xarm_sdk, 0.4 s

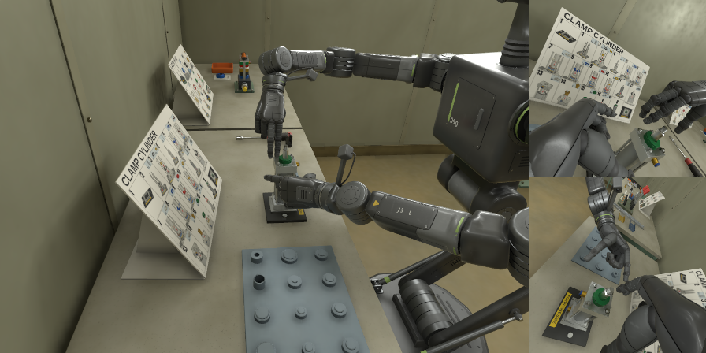R 568 -70 191, 0 0 -100, 19 98 0, 96, tips 16 -12 123, 23 103 125, 7 106 125, -10 40 66, -22 39 59. L 544 51 156, 1 -94 -34, -100 -1 0, 72, tips 15 12 123, 16 -105 124, 6 -43 75, -10 -41 66, -21 -39 59. Base. Camera 682 778 614, -9 -85 -53, -100 9 2
right.set_servo_cartesian([567.6, -70.3, 190.6, -179.8, -0.2, 169.2])
right.set_gripper_position(850)
right.move_thumb(15.6, -12.1, 123.1)
right.move_index(23.3, 102.5, 125.3)
right.move_middle(6.6, 106.2, 125.4)
right.move_ring(-10.3, 40.2, 66.1)
right.move_little(-21.7, 38.9, 59.2)
left.set_servo_cartesian([543.5, 50.9, 155.6, 179.4, -70.4, -89.0])
left.set_gripper_position(634)
left.move_thumb(15.0, 12.3, 122.9)
left.move_index(15.7, -105.1, 123.8)
left.move_middle(6.3, -43.5, 74.7)
left.move_ring(-9.8, -40.6, 65.9)
left.move_little(-21.5, -39.5, 59.2)
base.move(0.0, 0.0, 0.0)

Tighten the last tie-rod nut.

right.set_servo_cartesian([566.1, -72.3, 186.6, -183.3, -4.8, 163.8])
right.move_thumb(14.6, -10.0, 124.1)
right.move_index(23.4, 103.5, 125.3)
right.move_middle(6.6, 104.2, 125.4)
right.move_ring(-10.4, 40.3, 66.3)
right.move_little(-21.3, 39.0, 58.8)
left.set_servo_cartesian([546.2, 44.2, 161.4, 181.9, -62.7, -92.7])
left.set_gripper_position(550)
left.move_thumb(15.0, 4.3, 124.9)
left.move_index(14.7, -97.1, 125.8)
left.move_middle(6.6, -43.3, 74.6)
left.move_ring(-9.9, -40.8, 65.7)
left.move_little(-20.9, -39.5, 58.7)
base.move(-0.2, 0.1, 0.0)
